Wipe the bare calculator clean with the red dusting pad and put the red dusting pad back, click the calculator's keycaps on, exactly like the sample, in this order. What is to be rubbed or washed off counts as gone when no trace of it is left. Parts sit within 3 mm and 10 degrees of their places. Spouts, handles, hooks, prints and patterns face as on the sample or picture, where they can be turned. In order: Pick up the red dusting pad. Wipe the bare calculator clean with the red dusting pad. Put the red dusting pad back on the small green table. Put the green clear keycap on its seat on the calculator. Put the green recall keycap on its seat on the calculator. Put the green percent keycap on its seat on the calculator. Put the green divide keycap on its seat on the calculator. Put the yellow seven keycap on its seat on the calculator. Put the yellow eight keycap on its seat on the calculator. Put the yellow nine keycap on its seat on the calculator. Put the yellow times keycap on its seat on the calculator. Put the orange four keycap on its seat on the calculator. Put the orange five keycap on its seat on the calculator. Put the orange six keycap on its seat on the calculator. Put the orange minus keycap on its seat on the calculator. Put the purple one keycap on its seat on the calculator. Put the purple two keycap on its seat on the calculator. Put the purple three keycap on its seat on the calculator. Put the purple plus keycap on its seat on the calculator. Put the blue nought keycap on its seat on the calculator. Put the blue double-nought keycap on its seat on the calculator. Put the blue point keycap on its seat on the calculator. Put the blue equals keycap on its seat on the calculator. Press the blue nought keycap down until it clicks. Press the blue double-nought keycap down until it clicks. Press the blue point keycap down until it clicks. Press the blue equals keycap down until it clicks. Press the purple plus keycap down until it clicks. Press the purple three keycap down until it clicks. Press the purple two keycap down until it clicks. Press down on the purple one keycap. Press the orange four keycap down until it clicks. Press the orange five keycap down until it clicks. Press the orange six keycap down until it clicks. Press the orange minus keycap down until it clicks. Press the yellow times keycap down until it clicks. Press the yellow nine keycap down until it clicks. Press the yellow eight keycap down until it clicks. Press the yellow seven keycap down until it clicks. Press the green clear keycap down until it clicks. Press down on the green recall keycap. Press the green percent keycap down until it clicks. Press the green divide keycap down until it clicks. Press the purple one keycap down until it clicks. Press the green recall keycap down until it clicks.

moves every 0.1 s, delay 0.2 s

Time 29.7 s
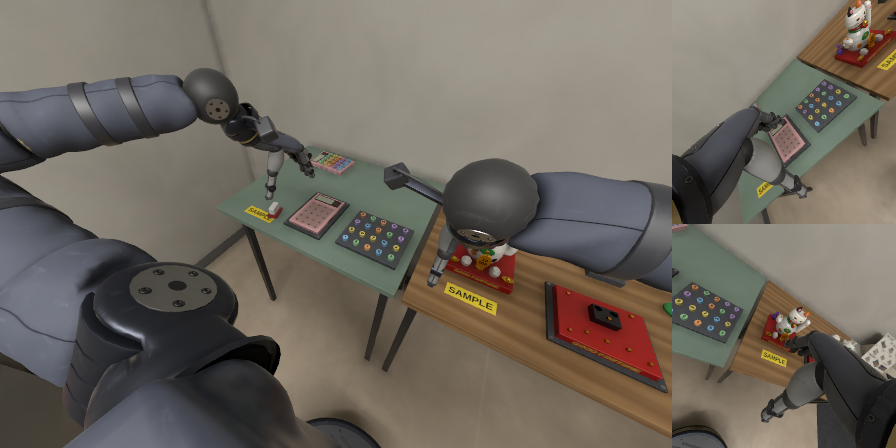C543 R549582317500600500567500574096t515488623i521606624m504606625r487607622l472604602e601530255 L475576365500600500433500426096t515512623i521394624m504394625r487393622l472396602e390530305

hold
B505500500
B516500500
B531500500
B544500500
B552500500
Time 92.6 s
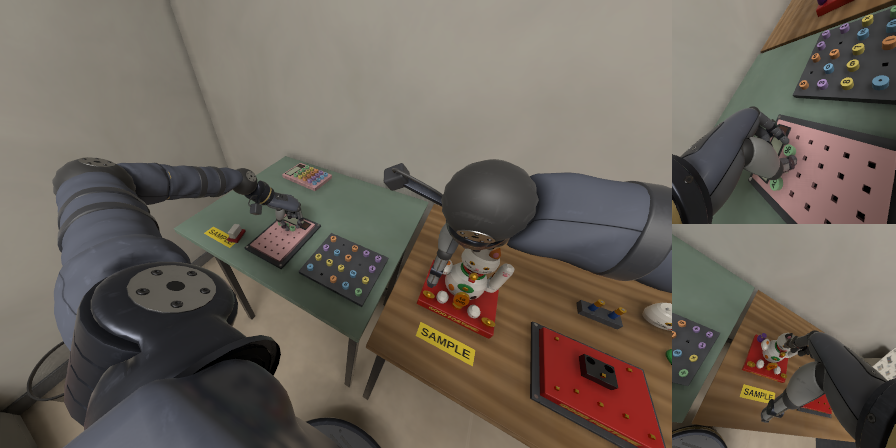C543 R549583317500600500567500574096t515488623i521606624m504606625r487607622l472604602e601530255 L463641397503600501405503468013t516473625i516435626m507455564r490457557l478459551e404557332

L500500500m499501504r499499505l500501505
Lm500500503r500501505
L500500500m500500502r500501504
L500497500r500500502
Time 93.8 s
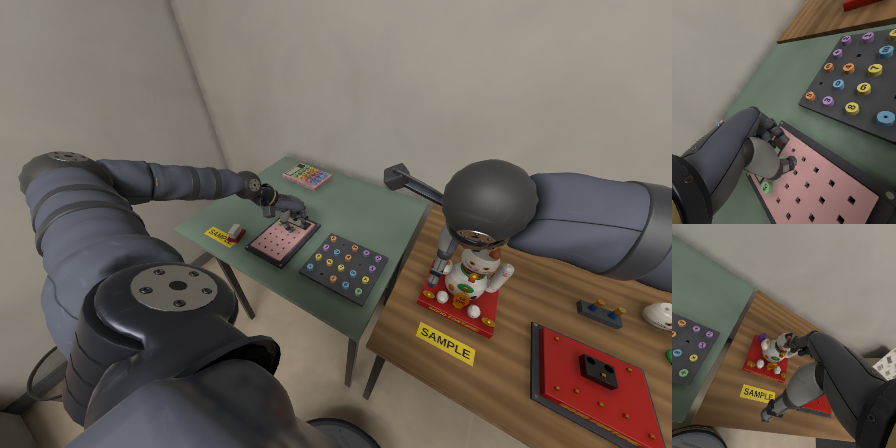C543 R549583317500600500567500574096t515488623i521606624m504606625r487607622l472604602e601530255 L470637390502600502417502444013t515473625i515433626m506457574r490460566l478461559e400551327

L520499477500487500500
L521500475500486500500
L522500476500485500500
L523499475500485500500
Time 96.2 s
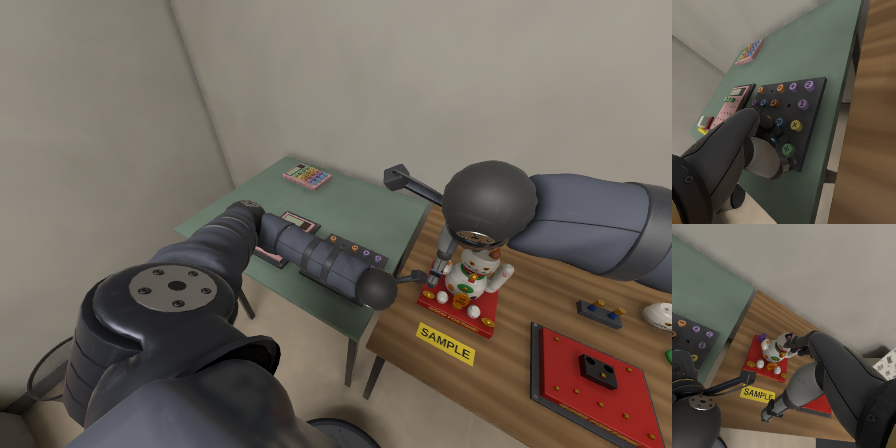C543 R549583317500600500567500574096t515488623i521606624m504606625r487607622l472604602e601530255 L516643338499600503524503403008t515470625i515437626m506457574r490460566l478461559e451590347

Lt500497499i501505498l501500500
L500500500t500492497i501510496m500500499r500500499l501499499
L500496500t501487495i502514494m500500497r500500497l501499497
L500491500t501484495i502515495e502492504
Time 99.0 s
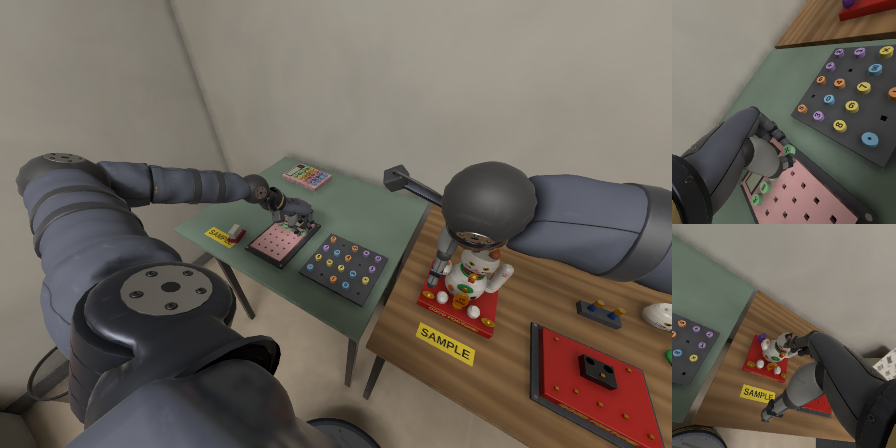C543 R549583317500600500567500574096t515488623i521606624m504606625r487607622l472604602e601530255 L472636389502600501412502452005t515468624i516441626m507455563r490458556l478458550e400553328

L493507509500517499500
L497509504501511499500
L499508501501505500500
hold
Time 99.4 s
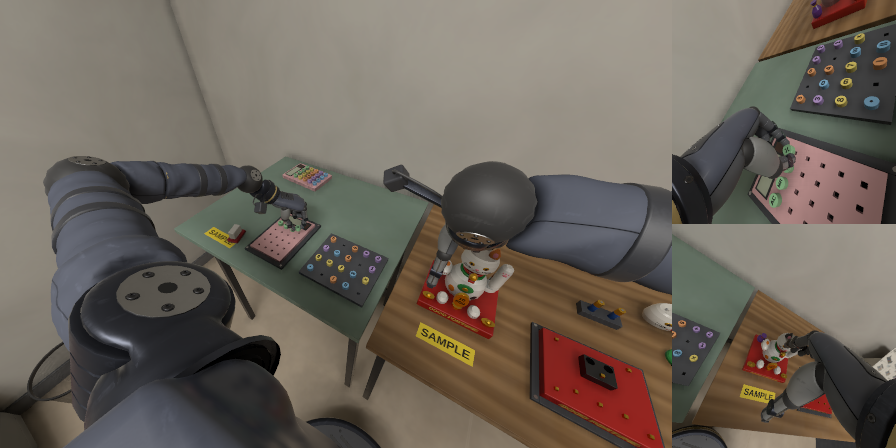C543 R549583317500600500567500574096t515488623i521606624m504606625r487607622l472604602e601530255 L469638393503600501404503474005t515468624i516441626m507455563r490458556l478458550e404556331

L500502499500501500500
hold
hold
hold
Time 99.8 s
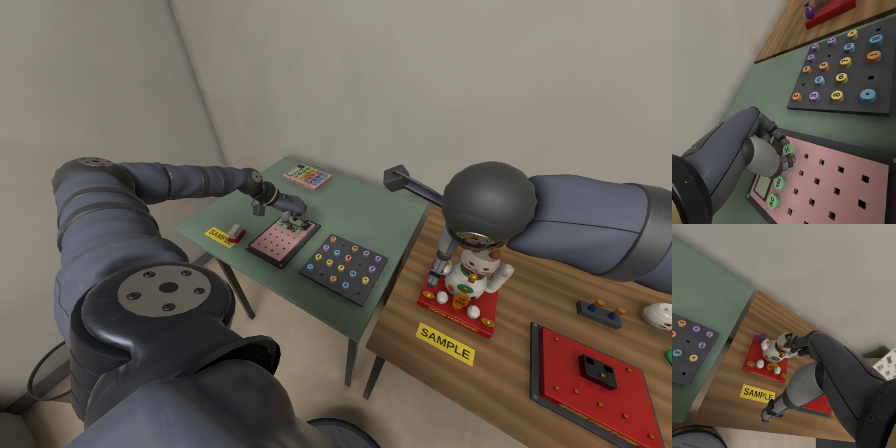C543 R549583317500600500567500574096t515488623i521606624m504606625r487607622l472604602e601530255 L468640393503600501403503476005t515468624i516441626m507455563r490458556l478458550e404556332

L502499500
hold
L502502500
L501505500
L500504500
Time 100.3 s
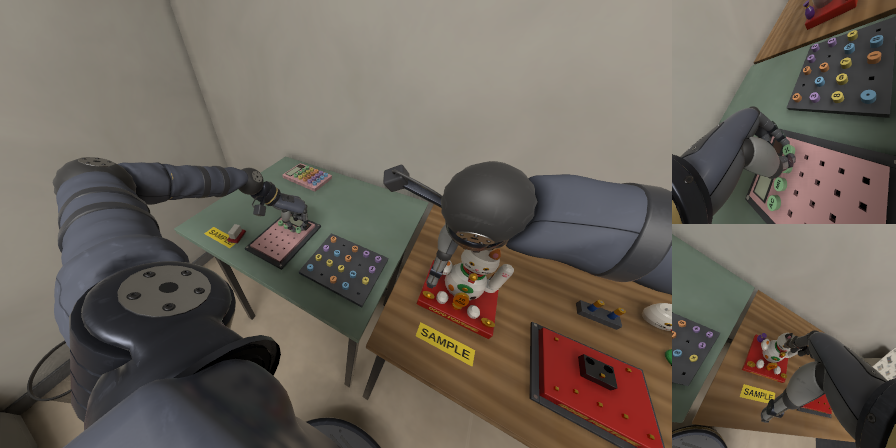C543 R549583317500600500567500574096t515488623i521606624m504606625r487607622l472604602e601530255 L469640394503600501403503476005t515468624i516441626m507455563r490458556l478458550e404557332

hold
hold
hold
L500501500t501492498i501507498
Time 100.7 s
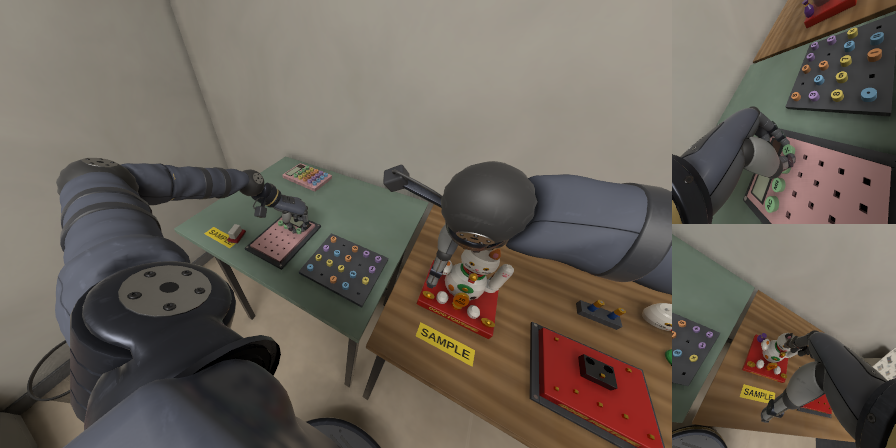C543 R549583317500600500567500574096t515488623i521606624m504606625r487607622l472604602e601530255 L469641394503600501403503476005t515468624i516441626m507455563r490458556l478458550e405557332

Lt501500500i500501500
L500501500t500502500i500499500
L500500500t500503500i500497500
L500495500t500503500i500496500
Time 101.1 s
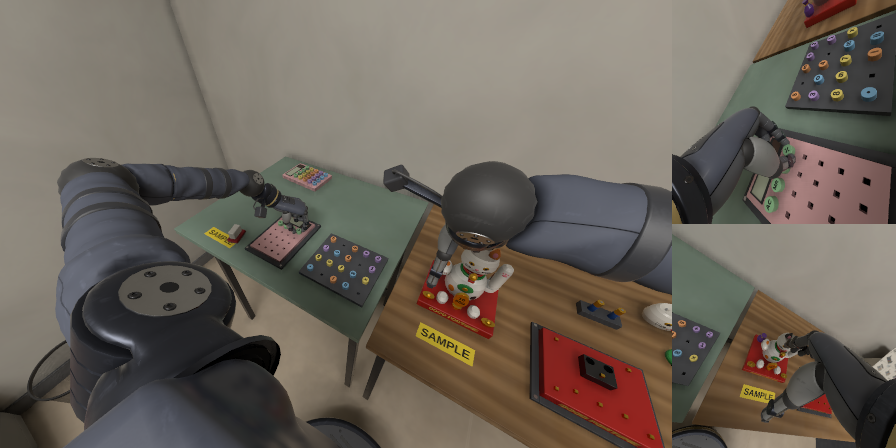C543 R549583317500600500567500574096t515488623i521606624m504606625r487607622l472604602e601530255 L469642394503600501403503476007t515469624i515440626m507455563r490458556l478458550e405557333

L501490499t500504500i500494500m500500502r500501502l500501501
L506488493t500502500m500503504r500503503l501502505
L513490486t499500500m500501507r500502506l500502504
L522494477t500499500m500500504l501502506
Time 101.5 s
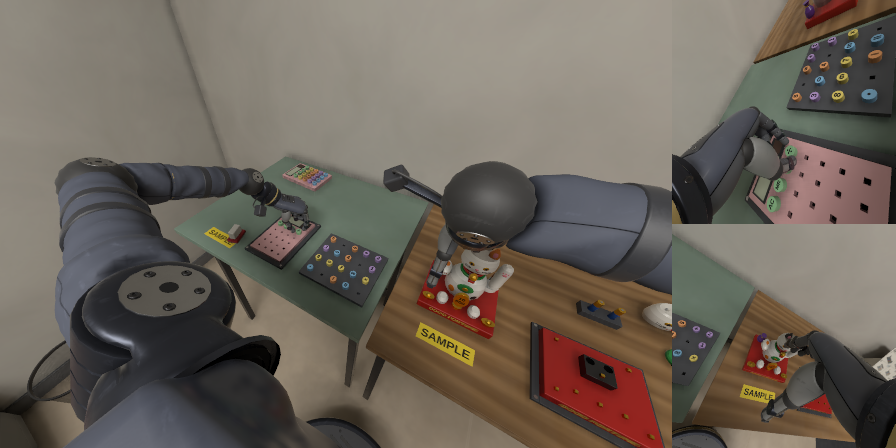C543 R549583317500600500567500574096t515488623i521606624m504606625r487607622l472604602e601530255 L470639393503600501403503476013t515473624i516435626m507455564r490458557l478459551e404556331

L530498469m500500503r500500503
L534500465i499501500m500500502r500500502l501500504
L535500464r500500502l500500502
L535500464i500501499m500500502r500500502l500500502
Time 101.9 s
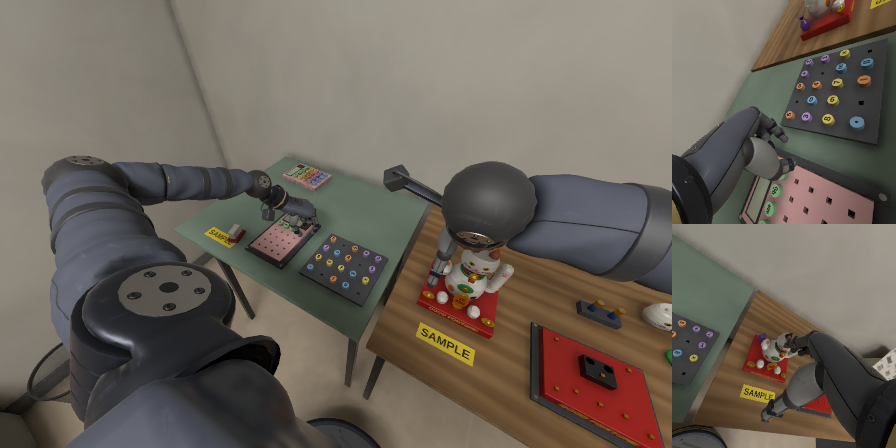C543 R549583317500600500567500574096t515488623i521606624m504606625r487607622l472604602e601530255 L480637382503600501403503476013t515473624i516433626m507457569r490460562l479461557e403555330

L534499464m500500502r500500502
L532499467m500500502r500500502
L529501470m500500502
L521505478m499500502
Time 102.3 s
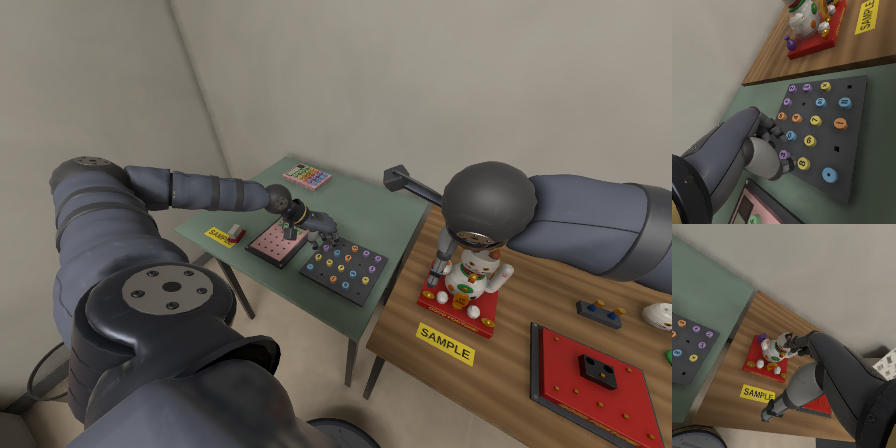C543 R549583317500600500567500574096t515488623i521606624m504606625r487607622l472604602e601530255 L496637366503600501403503476012t515473624i515434625m507457572r490460565l478461559e405557333

L514508486500501500500
L507510493m500499501
L502511497m500499501
L500511499
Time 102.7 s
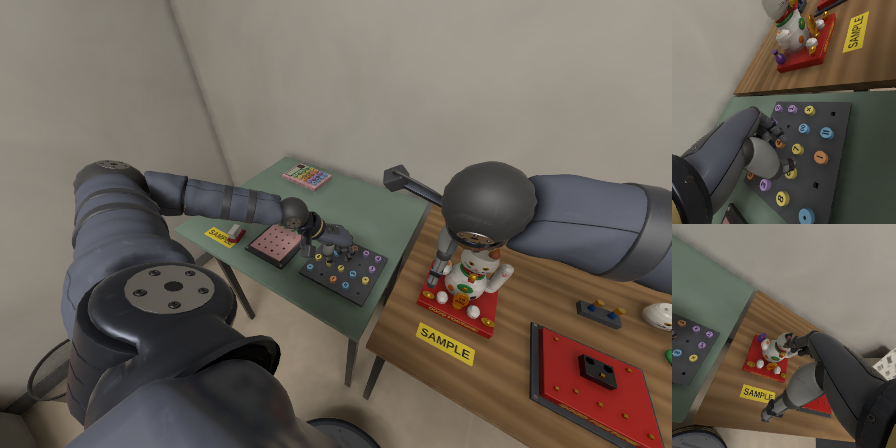C543 R549583317500600500567500574096t515488623i521606624m504606625r487607622l472604602e601530255 L504639358503600501403503477012t515473624i516434625m506457573r490460566l478461560e408560336

L500509499
L500504500e502498503
hold
hold
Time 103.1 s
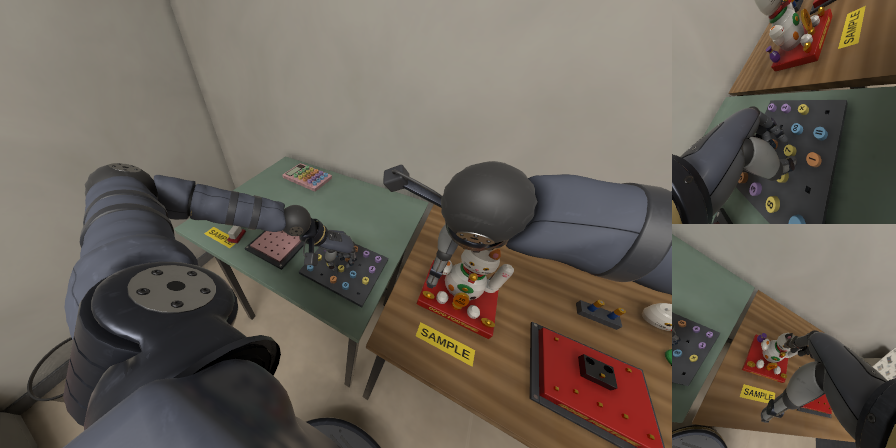C543 R549583317500600500567500574096t515488623i521606624m504606625r487607622l472604602e601530255 L504644357503600501403503477013t515473624i516434625m506456574r490460566l478461560e410561336

hold
hold
L500500500
L500501500
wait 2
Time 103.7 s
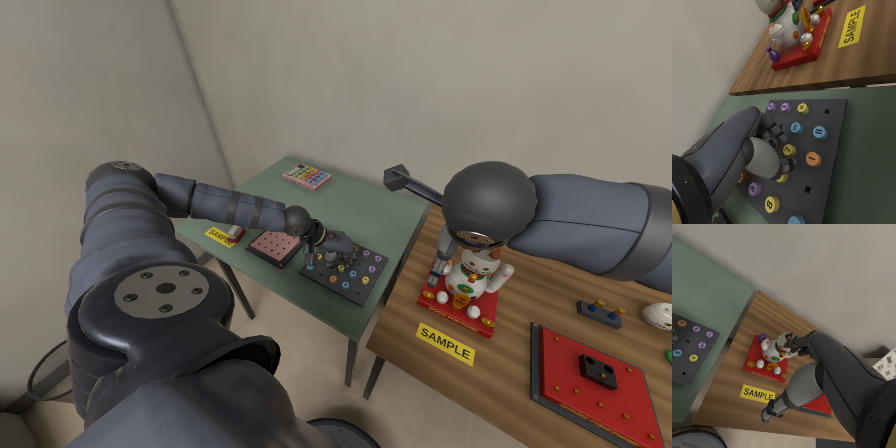C543 R549583317500600500567500574096t515488623i521606624m504606625r487607622l472604602e601530255 L504643358503600501403503477013t515473624i516434625m506456574r490460566l478461560e410561337

L500500500500499500500t500496500i500503500
Lt500495500
L500500500500499500500t500495500i500503500
Lt500495500i500504500
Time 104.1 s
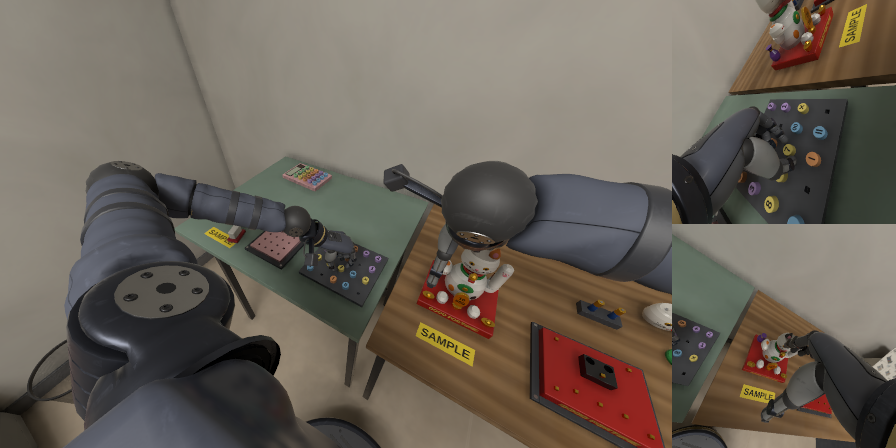C543 R549583317500600500567500574096t515488623i521606624m504606625r487607622l472604602e601530255 L504644358503600501403503476009t515470625i516435625m506456574r490460566l478461560e410561337

Lt500495500
L500500499t500500499i500504501
L500496499t500496498i500502499
L500491500t501491497i501508497m500500498r500499498l501500498
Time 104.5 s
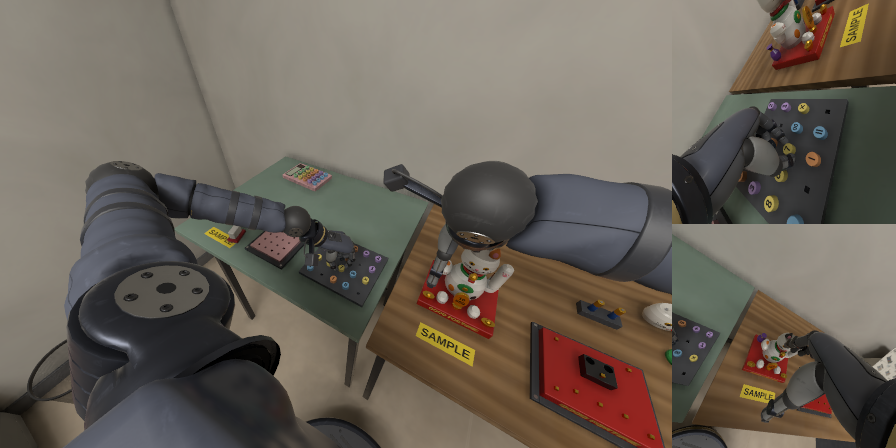C543 R549583317500600500567500574096t515488623i521606624m504606625r487607622l472604602e601530255 L504643358503600501403503475006t515468625i515437626m506456574r490460566l478461560e410561337

L500487500t502485496i502512495m500500497r500500497
L498486501t501485496i502513496l501500497
L490487507m500500497r500500497l501500497
L479488515m500500497r500500497
